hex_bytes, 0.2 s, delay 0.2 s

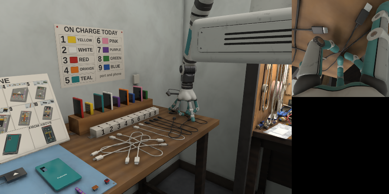R 214 344 1016, -1 100 -1, 91 1 41, 22, tips 0 -19 132, 109 -35 133, 11 15 133, -11 15 132, -112 -36 130. Base. Camera 354, 0 23 97, 100 1 0

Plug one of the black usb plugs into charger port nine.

7FD80A7B47EE805800DF88008008008008008008008008008008008007FE8027F3800800800
